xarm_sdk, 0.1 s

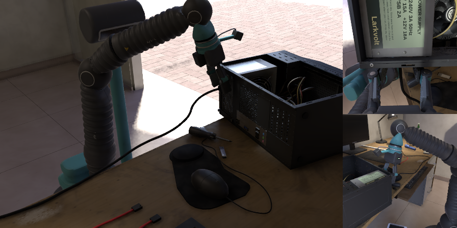R 381 265 119, 8 29 -95, 97 -25 0, 50. Camera 1111 -456 546, -72 53 -45, 61 79 -6
arm.set_servo_cartesian([380.7, 265.1, 118.9, 180.0, -17.7, 75.3])
arm.set_gripper_position(441)

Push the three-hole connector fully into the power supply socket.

arm.set_servo_cartesian([380.7, 264.9, 119.2, 180.0, -17.8, 75.2])
arm.set_gripper_position(557)
